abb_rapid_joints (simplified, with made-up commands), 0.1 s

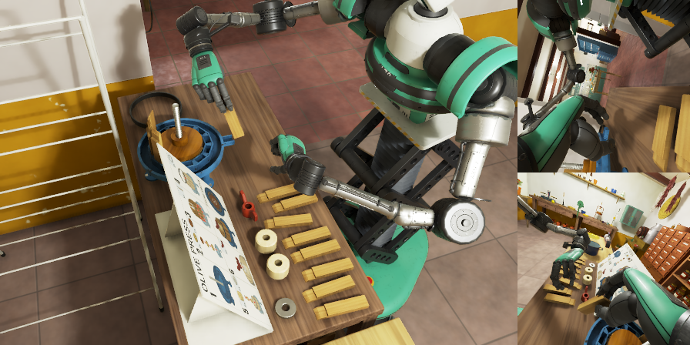R joints 56 46 -34 91 106 -81 -31, 496 -144 241, -20 34 -92, 38 89 25, 10, tips 15 34 124, 24 58 126, 6 59 126, -10 42 56, -22 41 51. L joints 40 36 -43 103 104 -69 -102, 418 -11 127, 27 -59 -76, 67 69 -29, 35, tips 15 -22 124, 24 -72 125, 6 -71 125, -10 -40 66, -21 -39 59. Torso joints 270. Base. Camera 877 710 1018, -33 -59 -74, -88 47 2
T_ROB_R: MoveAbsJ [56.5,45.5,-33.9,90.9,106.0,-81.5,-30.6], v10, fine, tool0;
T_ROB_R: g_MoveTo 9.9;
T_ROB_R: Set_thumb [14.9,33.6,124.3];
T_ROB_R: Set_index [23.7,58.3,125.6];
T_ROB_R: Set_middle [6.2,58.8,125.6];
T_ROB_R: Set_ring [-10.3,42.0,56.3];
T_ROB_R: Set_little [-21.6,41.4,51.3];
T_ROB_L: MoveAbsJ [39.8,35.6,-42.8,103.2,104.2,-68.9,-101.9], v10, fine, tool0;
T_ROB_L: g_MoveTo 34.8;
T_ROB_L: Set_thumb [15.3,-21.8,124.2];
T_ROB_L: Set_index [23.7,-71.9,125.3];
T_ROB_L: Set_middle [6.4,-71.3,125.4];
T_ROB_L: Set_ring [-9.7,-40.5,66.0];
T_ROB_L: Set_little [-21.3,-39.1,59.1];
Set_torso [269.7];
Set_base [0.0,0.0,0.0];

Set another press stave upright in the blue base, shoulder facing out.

T_ROB_R: MoveAbsJ [53.1,52.7,-32.6,98.5,100.1,-73.0,-16.4], v400, fine, tool0;
T_ROB_R: g_MoveTo 0.0;
T_ROB_R: Set_thumb [16.0,43.3,121.6];
T_ROB_R: Set_index [22.7,52.8,123.9];
T_ROB_R: Set_middle [6.5,54.4,123.3];
T_ROB_R: Set_ring [-10.5,42.2,56.2];
T_ROB_R: Set_little [-21.2,41.4,51.1];
T_ROB_L: MoveAbsJ [41.6,37.7,-47.7,106.9,95.2,-66.2,-82.5], v200, fine, tool0;
T_ROB_L: g_MoveTo 34.5;
T_ROB_L: Set_thumb [15.4,-21.4,124.2];
T_ROB_L: Set_index [23.6,-71.4,125.3];
T_ROB_L: Set_middle [6.4,-71.0,125.4];
T_ROB_L: Set_ring [-9.8,-40.5,65.6];
T_ROB_L: Set_little [-21.4,-38.8,58.3];
Set_base [0.0,0.2,0.0];
